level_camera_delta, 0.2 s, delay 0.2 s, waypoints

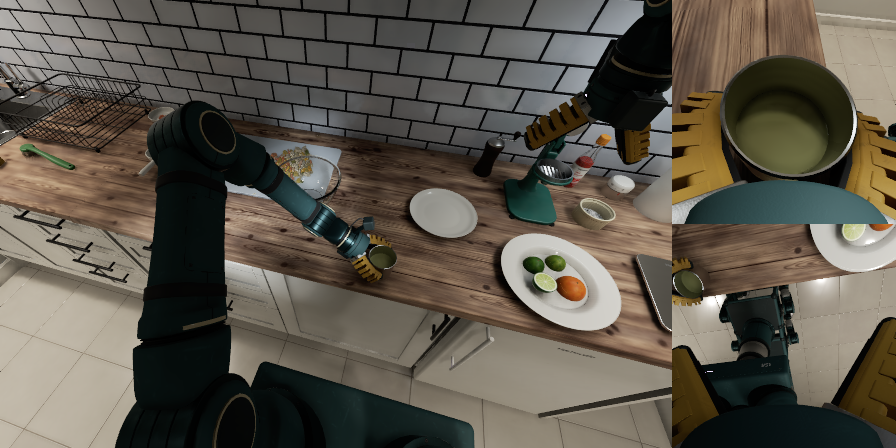R 352 257 346, 0 100 0, 97 0 -26, 87. L 116 623 378, 81 48 -34, -38 0 -92, 61. Camera 663, 0 78 63, 100 0 0

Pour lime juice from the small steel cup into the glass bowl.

R500500500 L482447520500500500490
